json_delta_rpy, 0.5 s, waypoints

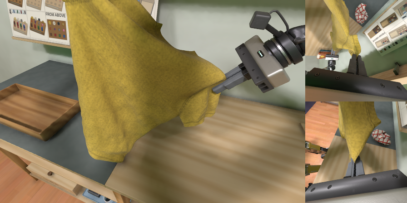R 414 -203 1068, 24 62 -74, 96 -8 25, 3. L 444 105 1335, 46 -54 -70, 87 12 48, 4. Base. Head -6 40. Camera 124 -9 1279, 76 -8 -64, -11 -99 0

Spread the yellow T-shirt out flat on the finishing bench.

{"right": {"position": {"x": -10.0, "y": -11.5, "z": 93.6}, "rotation": {"roll": -15.3, "pitch": -7.0, "yaw": -3.7}, "grip": 0.03}, "left": {"position": {"x": -20.3, "y": 56.8, "z": -28.8}, "rotation": {"roll": 1.6, "pitch": 0.6, "yaw": 1.0}}, "head": {"pan": 0.0, "tilt": -0.1}}
